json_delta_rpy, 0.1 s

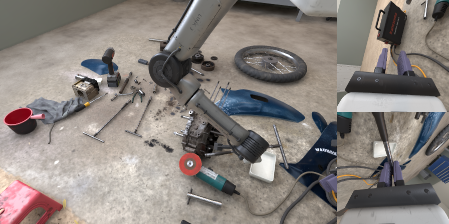R 59 -126 244, -56 25 -79, -82 -25 51, 8. L 162 111 246, 47 -84 -28, -47 4 -88, 27. Base. Camera 541 -349 839, -73 -11 -68, -16 99 0

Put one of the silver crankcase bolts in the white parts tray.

{"right": {"grip": 0.00}}
